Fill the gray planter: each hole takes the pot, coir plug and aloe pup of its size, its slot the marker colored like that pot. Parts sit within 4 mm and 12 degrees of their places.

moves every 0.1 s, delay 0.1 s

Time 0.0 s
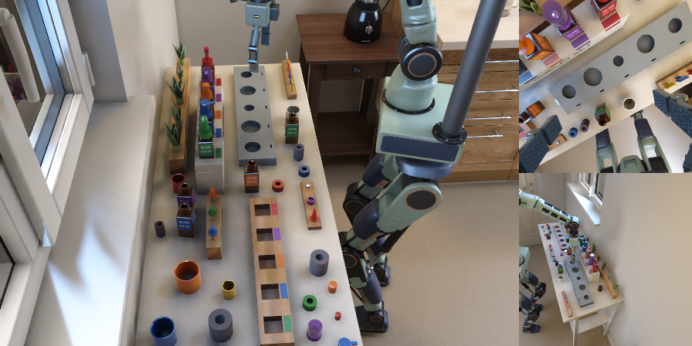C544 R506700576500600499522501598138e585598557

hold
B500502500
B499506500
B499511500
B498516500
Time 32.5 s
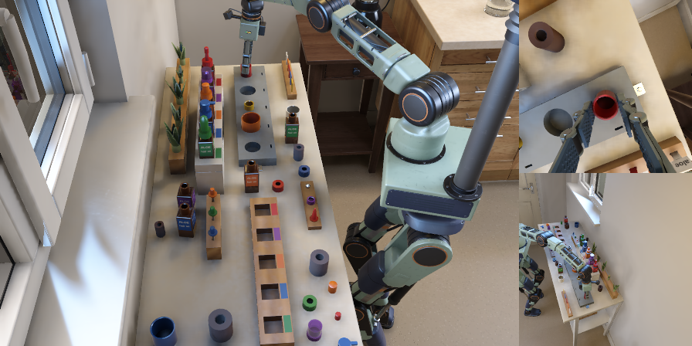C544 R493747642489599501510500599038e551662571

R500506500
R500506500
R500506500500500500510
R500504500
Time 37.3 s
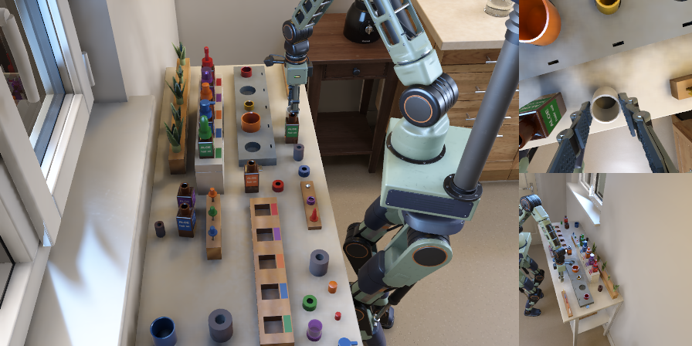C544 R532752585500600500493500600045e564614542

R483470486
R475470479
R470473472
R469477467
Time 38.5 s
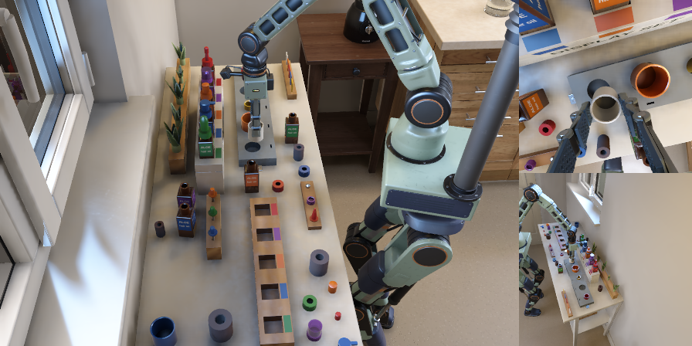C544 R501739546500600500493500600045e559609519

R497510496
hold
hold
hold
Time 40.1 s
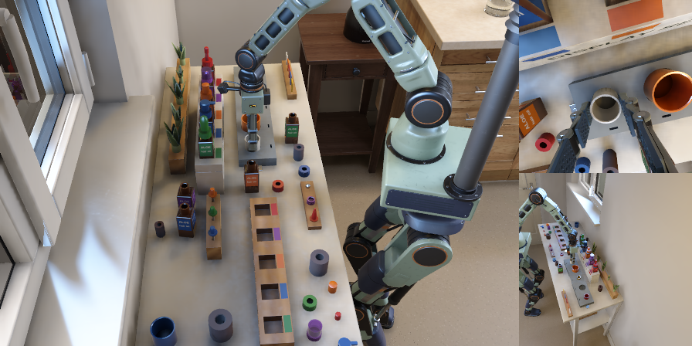C544 R500748544500600499493501600045e553613520

R500504500500500500510
hold
hold
R500500500
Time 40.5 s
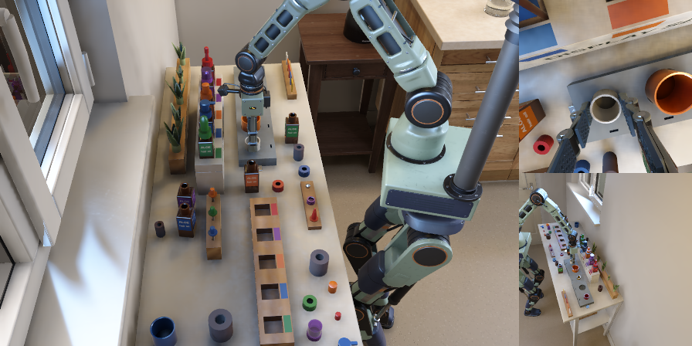C544 R500750544500600499493501600045e552614520

hold
hold
hold
hold
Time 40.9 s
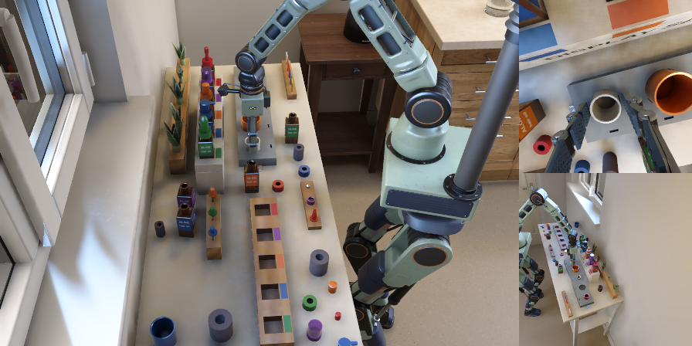C544 R500750544500600499493501600055e552614520

R500486500
R499473498
R497466488500500501500
R494468476500500502514
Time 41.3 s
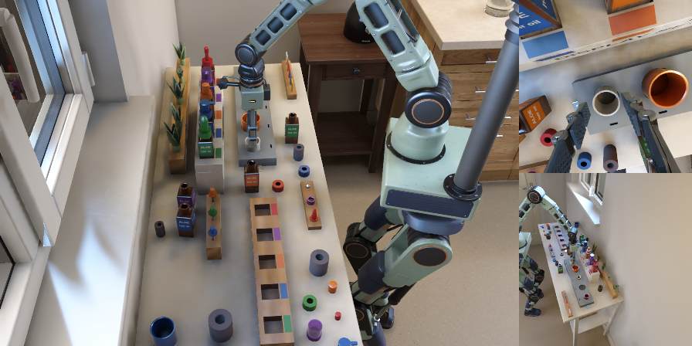C544 R500742543499600499493501600055e555611519

R491474462500500502500
R489481453499500502500
R488487449499500502500
R488491448500500502500
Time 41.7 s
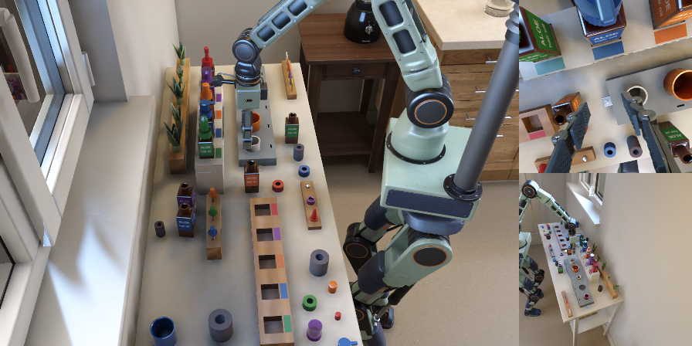C544 R496732526496600499493501600056e562606511

R488494448500500502500
R488495448499500502500
R488496447499500503500
R488498446
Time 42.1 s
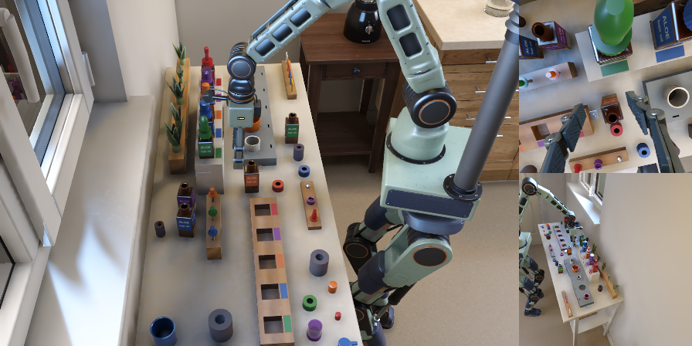C544 R491729503493600499493501600069e564604502

R486499447500500502500
R485500448499500503500
R485501448499500503500
R485501448e491510475
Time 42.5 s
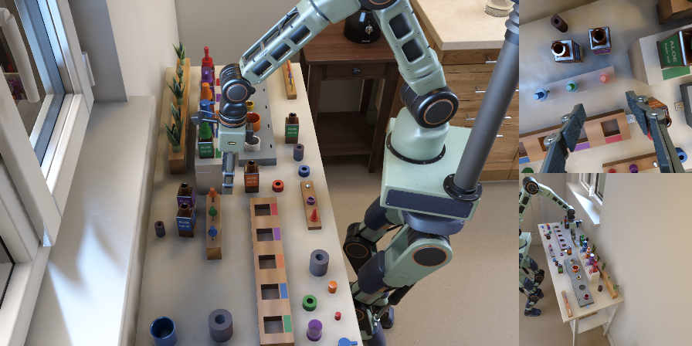C544 R485729480489599499493501600069e562606494

R484503448500500502500
R483503448499500503500
R483502449499500503500
R483502448499499503500
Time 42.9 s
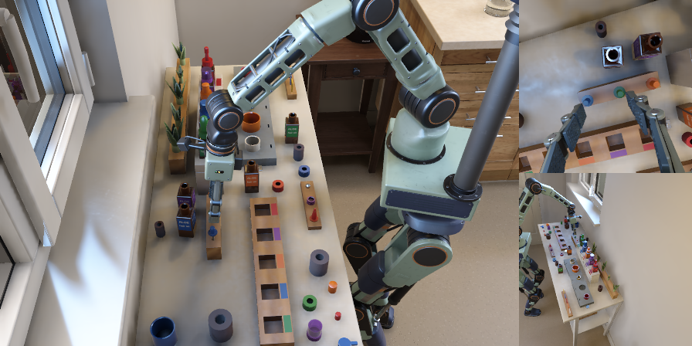C544 R478729457486599499494501600069e557611483

R483503448500499503500
R482503449499500503500
R483504450499500503500
R483504449499500503500
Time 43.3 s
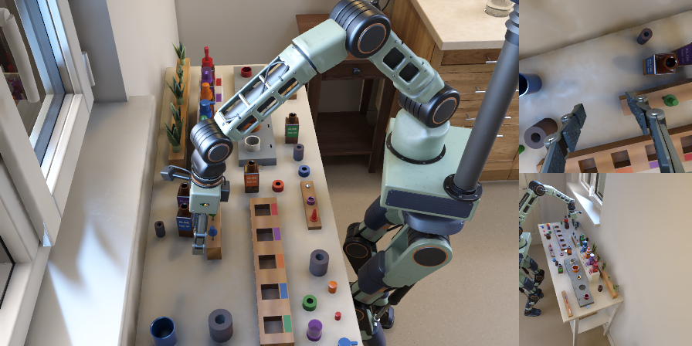C544 R470731435483599498493501600069e552620471

R483504447499500503500
R483505449500500503500
R482506450500500503500
R482508449499500504500
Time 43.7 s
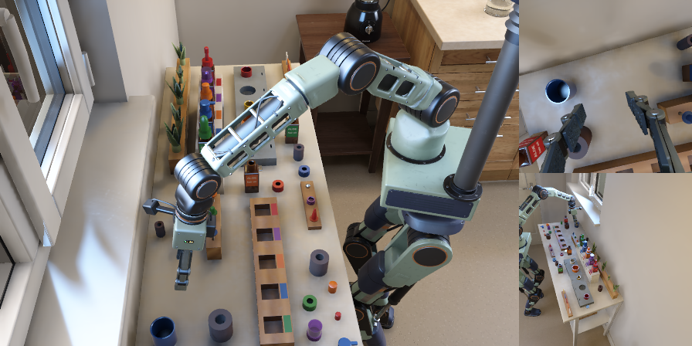C544 R463732413480598499493500600069e547632459

R483513452499500504500
R485518456499499504500
R489521469
R494519483499500502500
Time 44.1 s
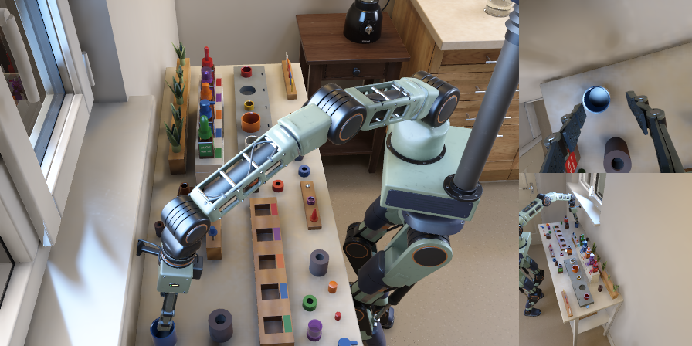C544 R457739393476597498493500600069e542653448

R497510494
hold
hold
hold
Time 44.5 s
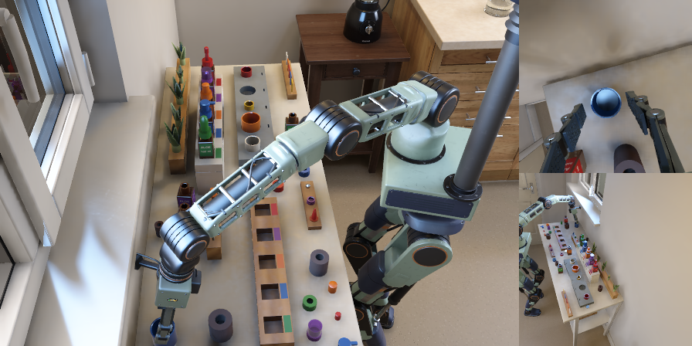C544 R456743390475597498493500600069e541661446

R499508500
R499517500
R499520500
R500516500
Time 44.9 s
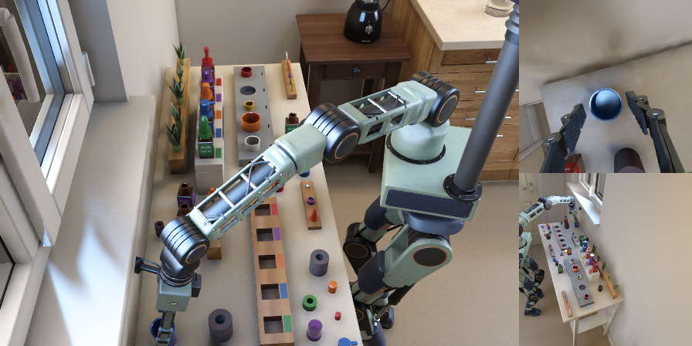C544 R456747390475597498493501600069e541663446

R500509500
hold
hold
R500499500500500500480
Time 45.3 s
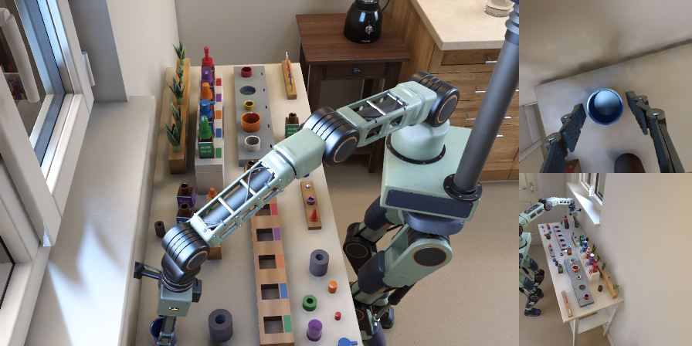C544 R456751390475597498493501600069e540665445

hold
R500500500
hold
hold
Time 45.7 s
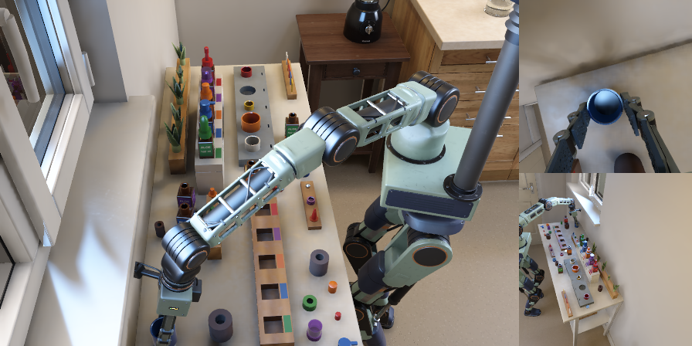C544 R456750390475597498493501600052e540665445

hold
R501488505500500500496
R503475511
R506467524
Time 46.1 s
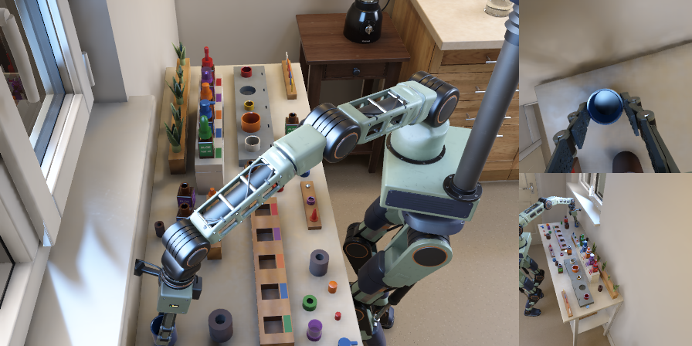C544 R456747392474597498493501600051e541662446

R511469536
R513472545
R515476548
R515481550
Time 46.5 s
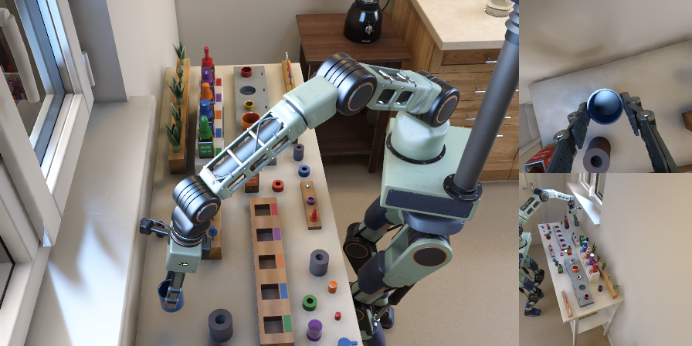C544 R460735407474596497493501600051e546639454

R515482550
R514483550
R514483550
R515485549
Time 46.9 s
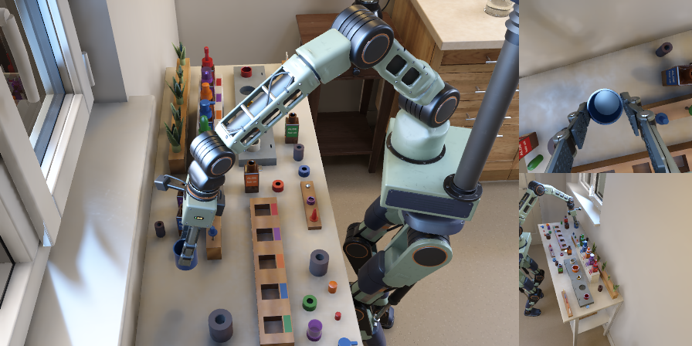C544 R467727429474596497493501600051e553622466

R515486550
R515488551
R514489550
R515491550
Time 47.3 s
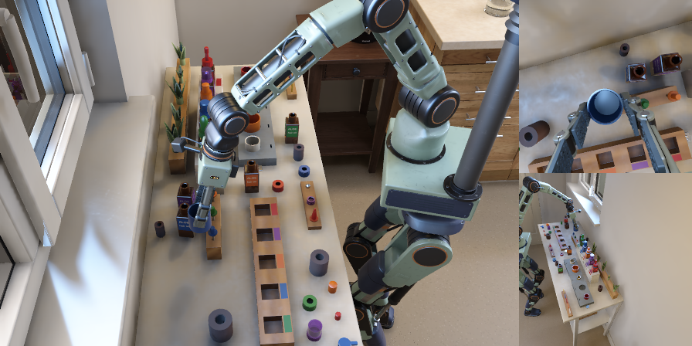C544 R473721451474596497493501600051e560610479

R515492551
R515494553
R514495551
R515495551
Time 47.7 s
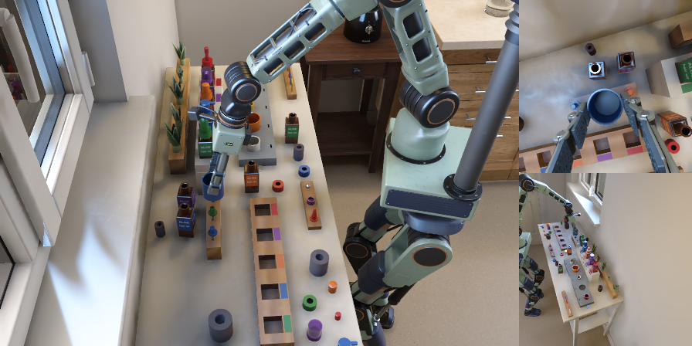C544 R479718473474596497493501600051e568603490

R515495552
R514496552
R513498553
R511499553
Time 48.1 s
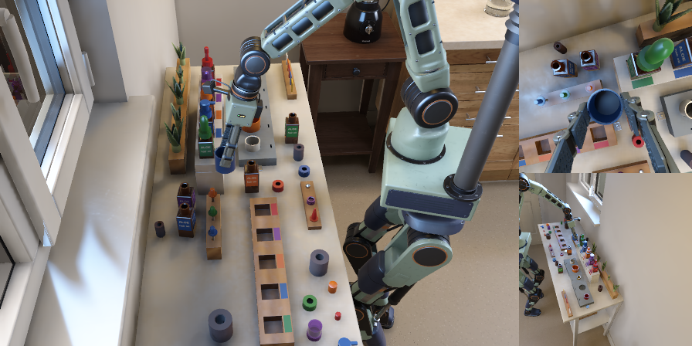C544 R485717496474596497493501600051e575600499

R509501554
R508503553
R507505554
R506506554e493503513
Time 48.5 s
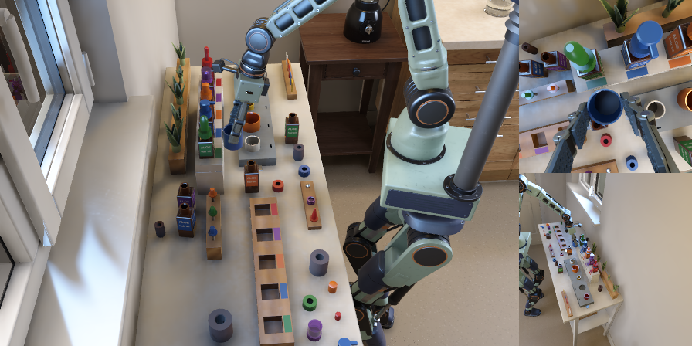C544 R489717519474597497493501600051e577599506

R505507553e490504514
R504508553e489506517
R504508554
R504508554
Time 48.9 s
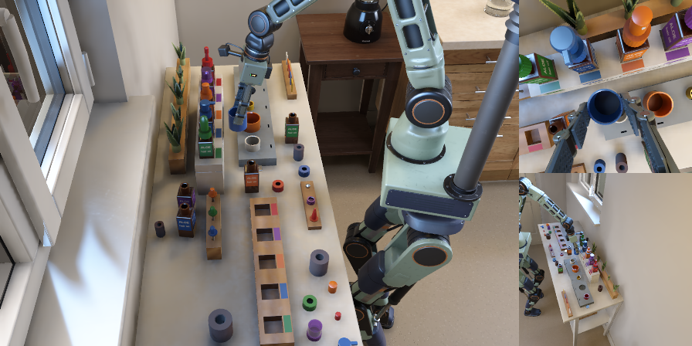C544 R491721543474597497493501600051e573600513

R503508553
R504508554
R504508552
R504508552
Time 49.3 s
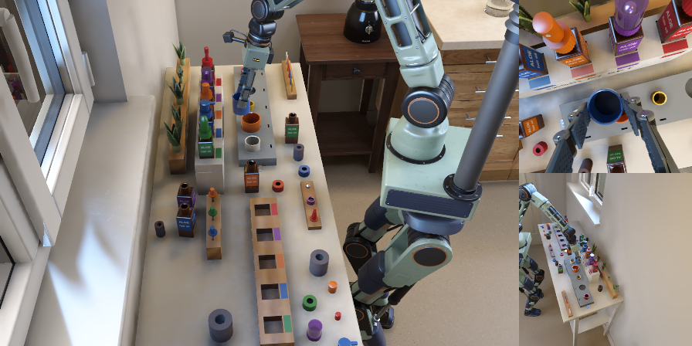C544 R493724566474597497493501600051e568605524

R503509554
R504510554
R504510553
R504511552
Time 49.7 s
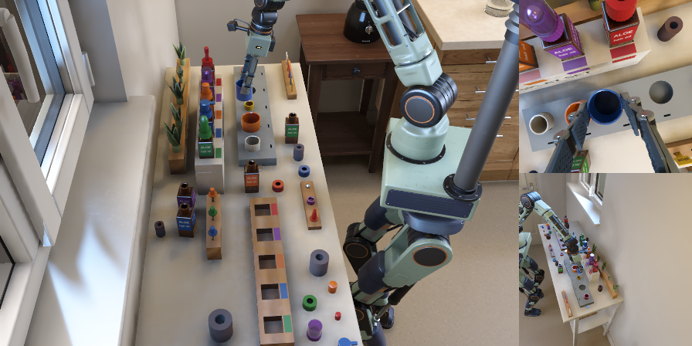C544 R494728589474597497493501600051e564612536

R504513553
R503518550e490527530
R503522543e491528527
R501523529e494523521
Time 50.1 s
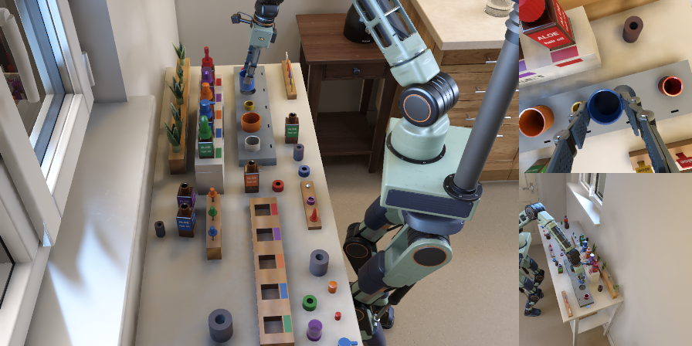C544 R496735611474597497493501600051e560623550

R501520516e496516513
R500510505
R500503501
hold
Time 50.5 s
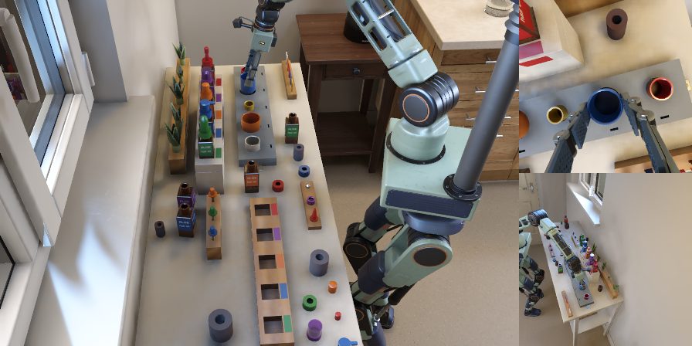C544 R496742617474596498493500600051e558630557

hold
R500500500
R500502500
R499504500
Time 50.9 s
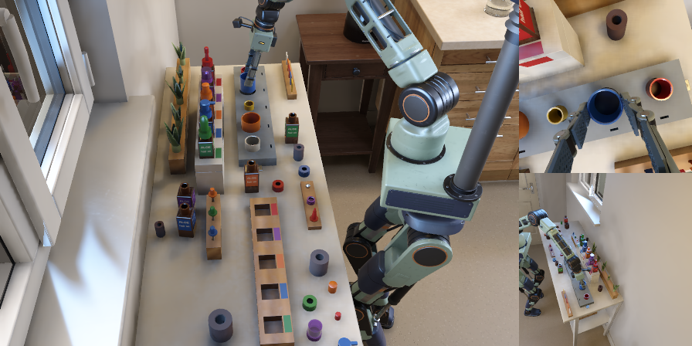C544 R496742617474596498493500600051e558630557

R499505500
R500506500
R500506500
R500506500
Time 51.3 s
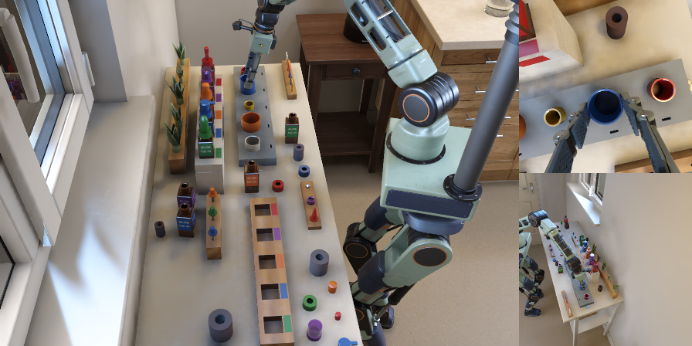C544 R496744618474596498493500600051e557631557

R500505500
R500505500
R500506500
R500506500
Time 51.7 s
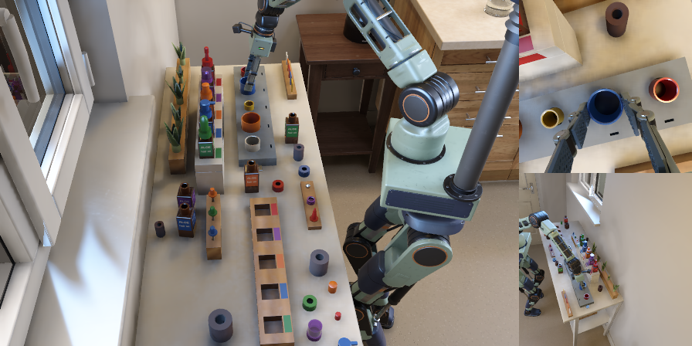C544 R496746618474596498493500600051e557633558

R500505500500500500510
R500503500
hold
hold
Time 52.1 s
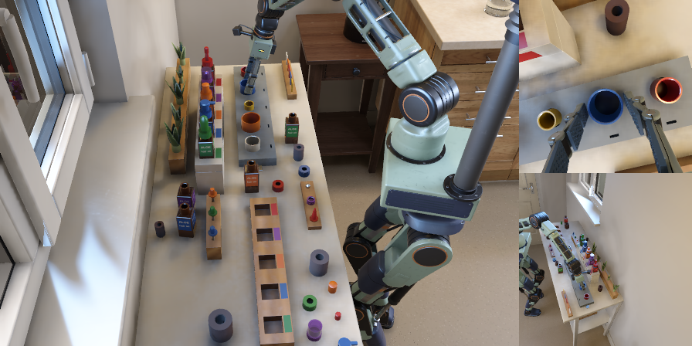C544 R496748618474596498493500600062e556634559

hold
hold
R500486500
R500471498
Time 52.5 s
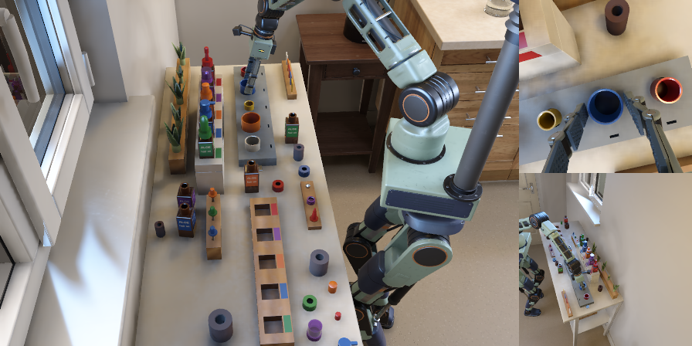C544 R496748618474596498493500600062e556634559

R497459490500500501500
R495457479500500501478
R492459469500500502500
R490462462
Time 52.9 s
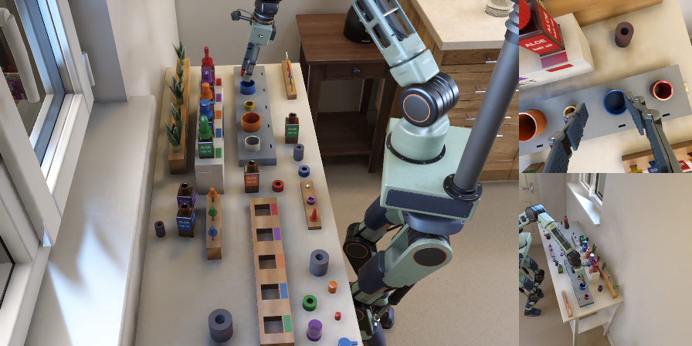C544 R494731612472596499493500600060e560625552

R489467458499500501500
R488470457499500502500
R488471456
R488472456499500501500
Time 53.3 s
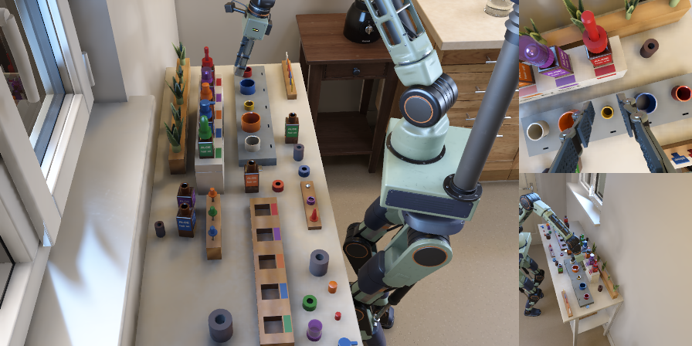C544 R490718595469595498494500600040e564613539

R487473455499499501500
R486473454499499502500
R484475453500500502500
R483479454500500502500
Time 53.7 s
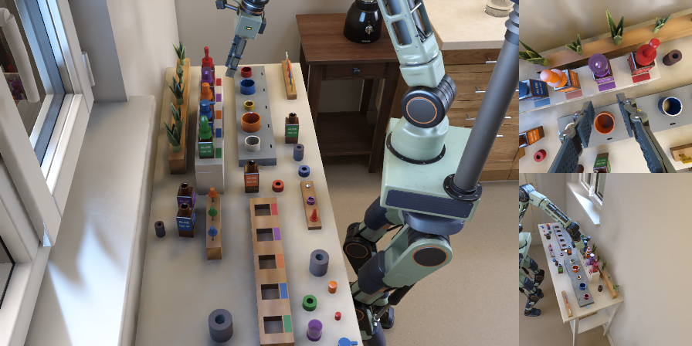C544 R484705573467594498493500600040e570605527

R479482453
R477487453499500501500
R474491452499500502500
R474495452
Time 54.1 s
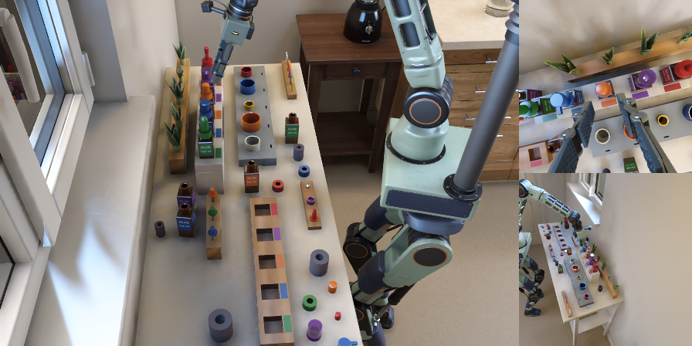C544 R475698552465594498494500600040e573602518

R474498453499499502500
R474502453499500502500
R475507453500500502500
R477512451500500503500
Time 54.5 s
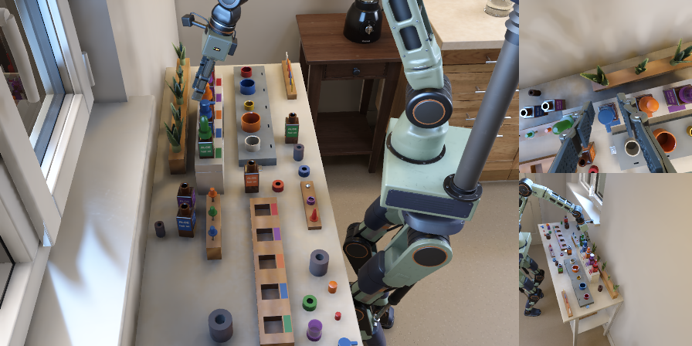C544 R464697532463593497493501600040e569602512

R481518452
R484522453500500502500
R485525453500499503500
R486526453e484509480
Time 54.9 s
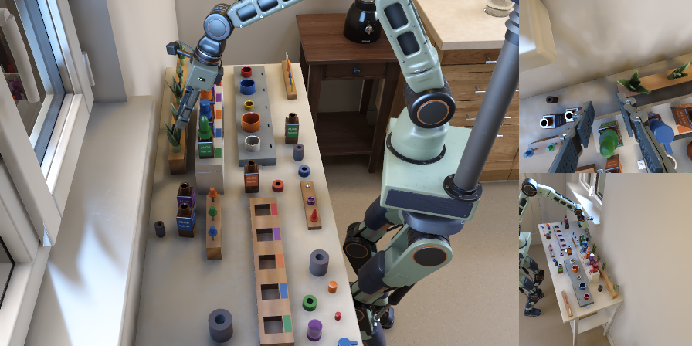C544 R456706511460592497493500600040e563605506

R487527455499500502500e483511478
R487528455499500502500
R487528456500500502500
R487528456500500502500
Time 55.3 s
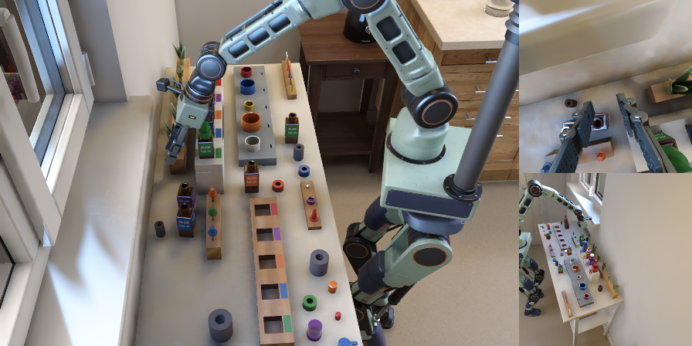C544 R451716494458591496493501600040e556610497

R488530457500500503500
R489532458
R490534462499500502500
R491537466499500502500
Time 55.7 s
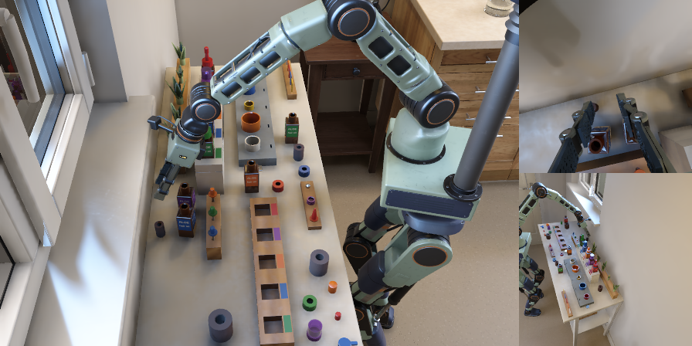C544 R445731473455589497494500600040e548618485

R494531479500500502500
R497523489500499502500
R499513496
hold
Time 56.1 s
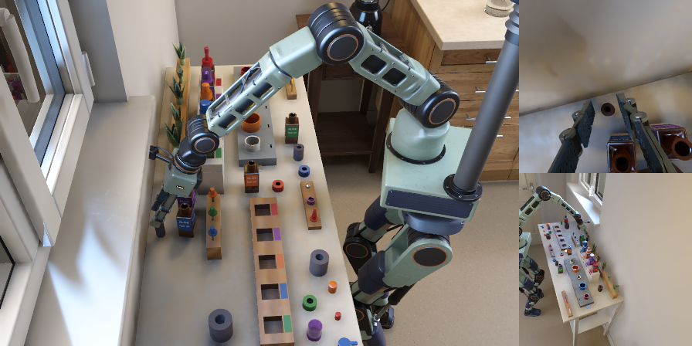C544 R442743464453588496493500600040e542626477

hold
hold
R500507500
R500513500
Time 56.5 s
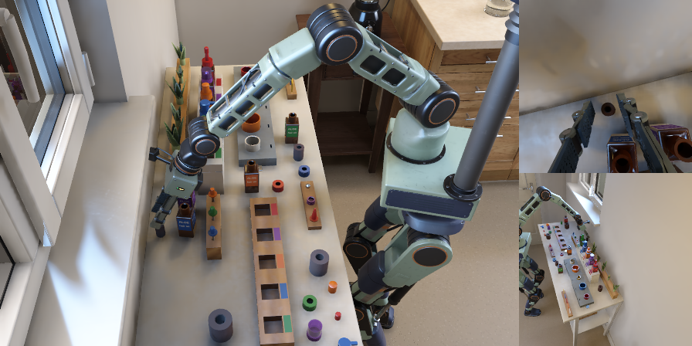C544 R442744464453588496493501600040e542627477

R500515500
R500512500
R500506500
R500502500
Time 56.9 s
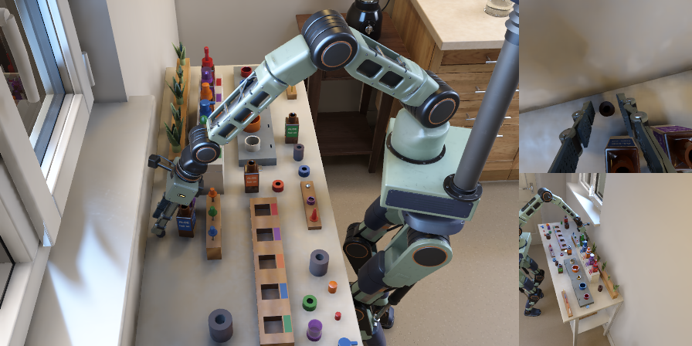C544 R442750464453588496493501600040e540630477

hold
R500500500500500500481
hold
hold
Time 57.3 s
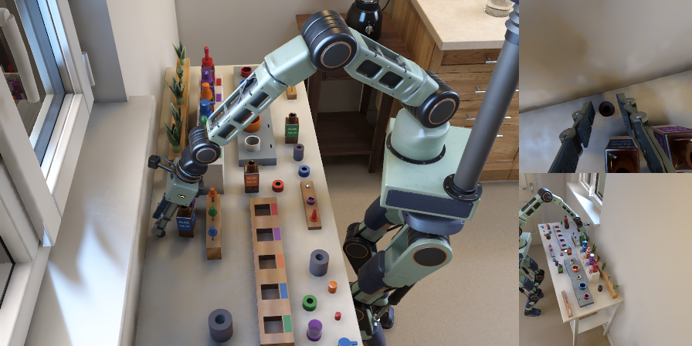C544 R442750464453588496493501600036e539630477

hold
hold
hold
R500500500500500500496
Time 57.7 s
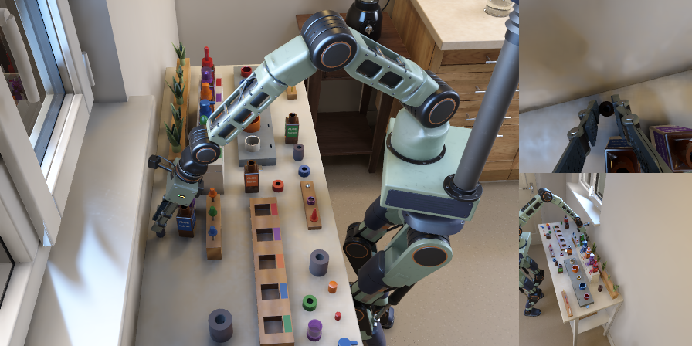C544 R442750464453588496493501600023e539630477

hold
hold
hold
hold
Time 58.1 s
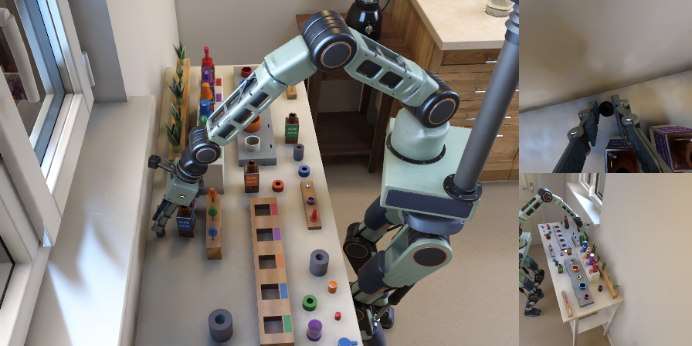C544 R442750464453588496493501600023e539630477

R501487503
R502473507
R506462517
R509459526
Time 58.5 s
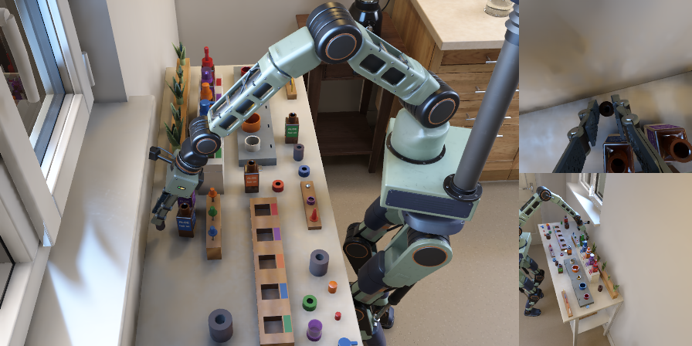C544 R443744466453588496493501600023e542627478

R511460532
R512461535
R512463537
R513464538
